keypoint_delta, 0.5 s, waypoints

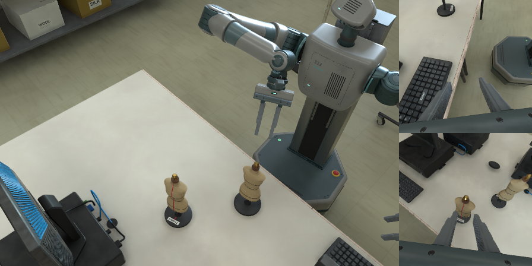R 233 948 783, -17 85 -50, -94 0 33, 39. L 692 1195 537, -50 83 25, 45 0 90, 67. Base. Camera 2048, 0 77 64, 100 0 0

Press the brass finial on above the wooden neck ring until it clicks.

R501500502500500500500500500 L500500500500501499500501499
